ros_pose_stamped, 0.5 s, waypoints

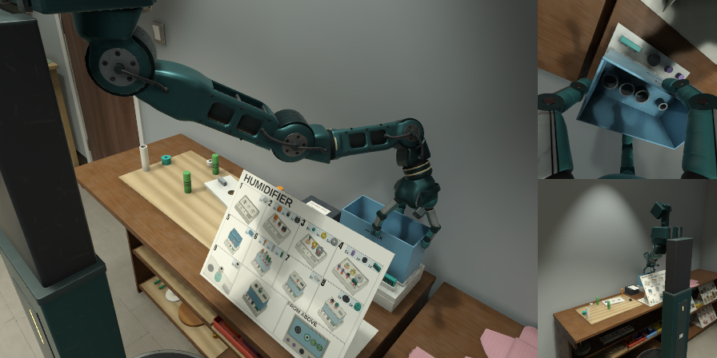R 543 -380 170, 0 8 -100, 2 100 8, 113, tips 0 -65 153, 56 32 153, -56 33 153. Base. Camera -241 -630 752, 64 56 -52, 68 -73 5
pose: {position: {x: 0.5426, y: -0.3799, z: 0.1701}, orientation: {x: 0.010, y: 0.999, z: 0.042, w: 0.001}}
gripper: {position: 0.1128}
thumb: {thumb_x: 0.0000, thumb_y: -0.0646, thumb_z: 0.1530}
index: {index_x: 0.0557, index_y: 0.0322, index_z: 0.1529}
middle: {middle_x: -0.0564, middle_y: 0.0326, middle_z: 0.1527}
base: {forward: 0.0000, left: 0.0000, turn_left: 0.000}

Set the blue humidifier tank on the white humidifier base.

pose: {position: {x: 0.5425, y: -0.3794, z: 0.1714}, orientation: {x: 0.010, y: 0.999, z: 0.042, w: 0.001}}
gripper: {position: 0.1298}
thumb: {thumb_x: 0.0000, thumb_y: -0.0727, thumb_z: 0.1529}
index: {index_x: 0.0624, index_y: 0.0356, index_z: 0.1527}
middle: {middle_x: -0.0636, middle_y: 0.0373, middle_z: 0.1526}
